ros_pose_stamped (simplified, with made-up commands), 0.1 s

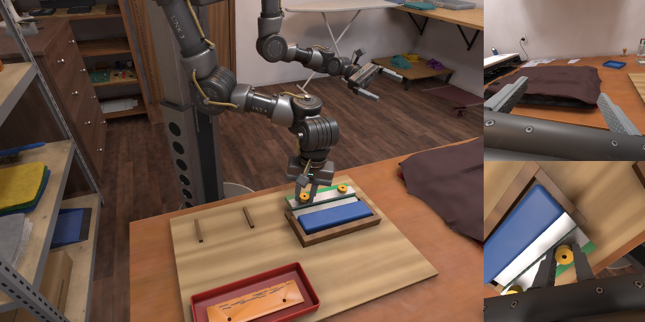R 449 -189 817, 0 0 -100, -94 -34 0, 26. L 529 295 968, 93 -36 -7, -36 -86 -37, 110. Base. Camera 580 -706 1364, -42 65 -64, 84 54 0
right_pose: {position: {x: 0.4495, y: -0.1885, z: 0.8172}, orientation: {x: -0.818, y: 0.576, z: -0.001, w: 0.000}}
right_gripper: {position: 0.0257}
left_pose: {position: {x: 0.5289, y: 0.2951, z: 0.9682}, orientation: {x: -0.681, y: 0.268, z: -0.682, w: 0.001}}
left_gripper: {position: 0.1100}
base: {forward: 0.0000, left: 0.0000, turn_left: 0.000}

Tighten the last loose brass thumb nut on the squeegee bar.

right_pose: {position: {x: 0.4493, y: -0.1881, z: 0.8176}, orientation: {x: -0.754, y: 0.657, z: -0.001, w: 0.000}}
right_gripper: {position: 0.0407}
left_pose: {position: {x: 0.5290, y: 0.2952, z: 0.9682}, orientation: {x: -0.681, y: 0.268, z: -0.682, w: 0.001}}
